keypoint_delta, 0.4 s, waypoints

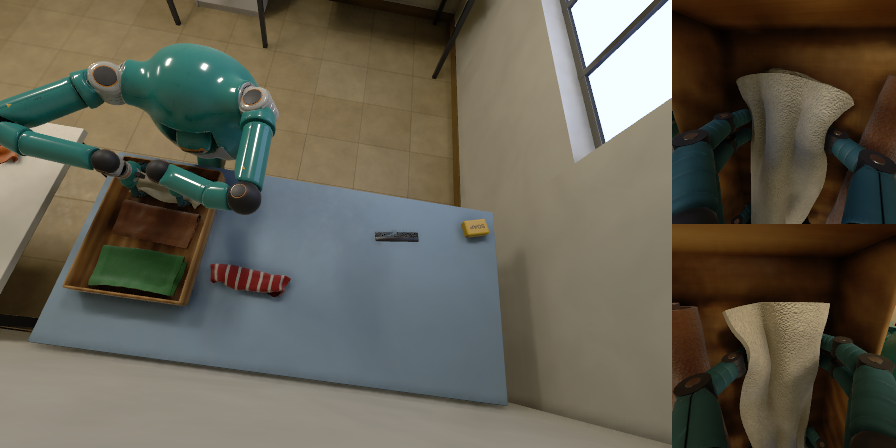R -605 1080 576, 3 97 23, 11 -23 97, 67, tips 0 -43 146, 12 41 147, -12 41 147. L -445 1082 549, 3 97 22, -13 22 -97, 70, tips 0 44 145, 12 -43 147, -12 -44 147. Base. Camera 1117, 9 92 38, 99 -10 0

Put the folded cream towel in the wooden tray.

R500498500501500504499502496t500500500i500500500m500500500 L500498500t500500501i500500500m500500500
